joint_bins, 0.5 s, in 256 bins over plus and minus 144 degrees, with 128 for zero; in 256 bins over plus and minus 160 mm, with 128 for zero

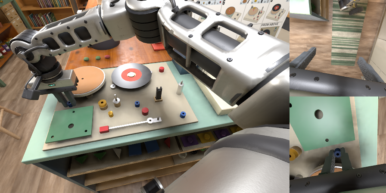R joints 98 1 -111 65 -73 75 -99, 500 28 35, 0 0 -100, 35 94 0, 16. L joints 138 85 -108 125 111 -112 103, 290 350 209, -1 0 -100, -87 50 0, 110. Torso joints 324. Base. Head -32 48. Camera 107 -42 396, 57 -36 -74, -53 -85 0

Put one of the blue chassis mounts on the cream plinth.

138 145 129 150 130 130 132 1 128 128 128 128 128 128 128 255 128 128 128 128 128 128
